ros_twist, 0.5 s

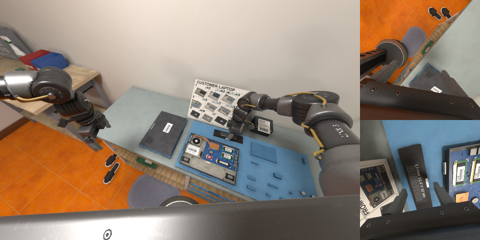R 550 -369 882, -4 3 -100, -93 36 5, 67. L 440 339 1090, 0 0 -100, 100 0 0, 110. Base. Camera 126 -10 1582, 62 -3 -78, -5 -100 0

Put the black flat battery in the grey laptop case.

right_twist: {linear: {x: 0.004, y: -0.002, z: -0.040}, angular: {x: -0.05, y: 0.03, z: -0.03}}
right_gripper: {position: 0.062}
left_twist: {linear: {x: 0.000, y: 0.000, z: 0.000}, angular: {x: 0.00, y: 0.00, z: 0.00}}
left_gripper: {position: 0.110}
cmd_vel: {linear: {x: 0.000, y: 0.000}, angular: {z: 0.000}}
